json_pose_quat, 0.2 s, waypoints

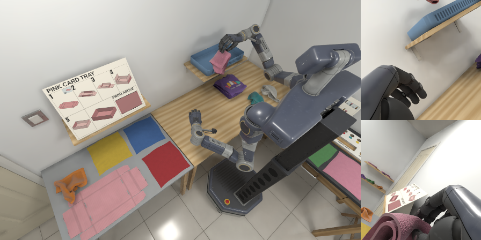R 554 -35 568, 5 72 -70, 4 69 72, 6, tips 14 40 122, 22 61 125, 4 61 125, -13 56 122, -28 58 109. L 413 232 244, 42 -41 -80, -72 38 -58, 34, tips 15 -22 124, 21 -72 125, 4 -71 125, -13 -72 121, -28 -74 109. Base. Camera -106 753 1225, 47 -34 -81, -56 -83 2
{"right": {"position": [0.554, -0.035, 0.568], "rotation": [0.014, 0.027, 0.920, 0.390], "gripper": 0.006, "thumb": [0.014, 0.040, 0.122], "index": [0.022, 0.061, 0.125], "middle": [0.004, 0.061, 0.125], "ring": [-0.013, 0.056, 0.122], "little": [-0.028, 0.058, 0.109]}, "left": {"position": [0.413, 0.232, 0.244], "rotation": [0.086, -0.470, 0.825, -0.300], "gripper": 0.034, "thumb": [0.015, -0.022, 0.124], "index": [0.021, -0.072, 0.125], "middle": [0.004, -0.071, 0.125], "ring": [-0.013, -0.072, 0.121], "little": [-0.028, -0.074, 0.109]}, "base": [0.000, 0.000, 0.000]}

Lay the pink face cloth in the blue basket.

{"right": {"position": [0.559, -0.035, 0.565], "rotation": [0.012, 0.027, 0.920, 0.390], "gripper": 0.000, "thumb": [0.016, 0.050, 0.118], "index": [0.021, 0.053, 0.123], "middle": [0.004, 0.057, 0.123], "little": [-0.028, 0.059, 0.109]}, "left": {"position": [0.417, 0.232, 0.242], "rotation": [0.085, -0.471, 0.825, -0.300], "thumb": [0.015, -0.023, 0.124], "index": [0.021, -0.071, 0.125]}, "base": [0.044, 0.000, 0.000]}
